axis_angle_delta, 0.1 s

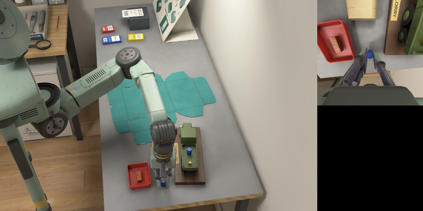R 521 -310 37, 0 0 -100, 88 -47 0, 16. Base. Camera 145 -1025 1183, 33 64 -69, 88 -47 -2

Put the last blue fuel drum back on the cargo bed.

position: 0.0 0.0 0.9; rotation: -0.34 0.89 0.32 0.1; gripper: 1.2
base: 0.0 0.0 0.0
